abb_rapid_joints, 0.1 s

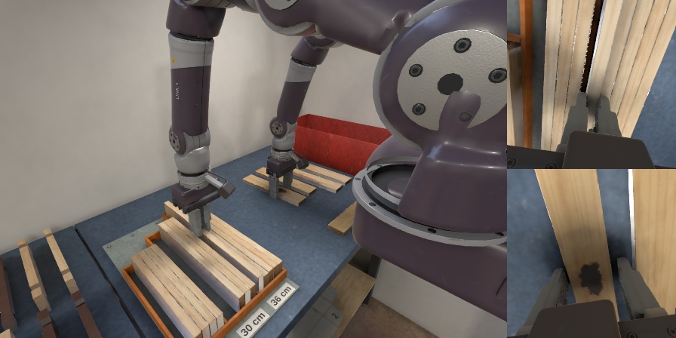R joints -8 75 -3 90 -1 17 6, 489 -129 13, 1 0 -100, 4 -100 0, 60. L joints 1 61 4 101 0 13 -1, 462 198 68, 1 0 -100, 0 -100 0, 13. Torso joints 858. Base. Camera 31 448 456, 64 -63 -44, -71 -71 -2
T_ROB_R: MoveAbsJ [-8.0,75.2,-2.6,90.2,-0.7,16.5,6.4], vmax, fine, tool0;
T_ROB_R: g_MoveTo 60.4;
T_ROB_L: MoveAbsJ [1.2,60.6,3.7,101.4,-0.1,13.5,-0.9], vmax, fine, tool0;
T_ROB_L: g_MoveTo 13.4;
Set_torso [858.2];
Set_base [0.0,0.0,0.0];

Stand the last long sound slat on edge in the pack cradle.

T_ROB_R: MoveAbsJ [-8.0,75.1,-2.6,90.3,-0.7,16.5,6.4], vmax, fine, tool0;
T_ROB_L: MoveAbsJ [1.3,61.0,3.8,101.1,0.0,13.2,-1.0], vmax, fine, tool0;
T_ROB_L: g_MoveTo 0.4;
